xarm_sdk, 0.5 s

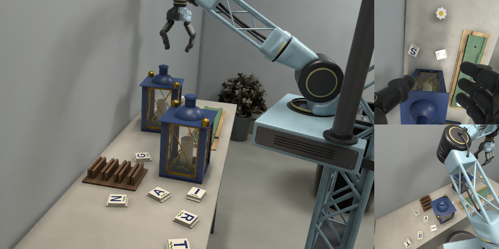R 744 -269 335, -1 0 -100, -91 -42 1, 72, tips 0 -48 176, 30 46 178, 0 47 178, -30 47 178. Camera -131 1209 651, 44 -81 -38, -87 -50 7
arm.set_servo_cartesian([744.1, -269.2, 334.9, 179.6, 0.2, -65.3])
arm.set_gripper_position(401)
arm.move_thumb(0.0, -48.4, 175.8)
arm.move_index(30.3, 46.4, 178.0)
arm.move_middle(0.0, 46.8, 178.1)
arm.move_ring(-30.3, 46.6, 178.0)

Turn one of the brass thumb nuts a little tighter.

arm.set_servo_cartesian([757.3, -291.0, 334.5, 179.7, -0.1, -67.1])
arm.set_gripper_position(499)
arm.move_thumb(0.0, -59.1, 175.8)
arm.move_index(30.3, 57.2, 178.0)
arm.move_middle(0.0, 57.0, 178.1)
arm.move_ring(-30.3, 57.3, 178.0)
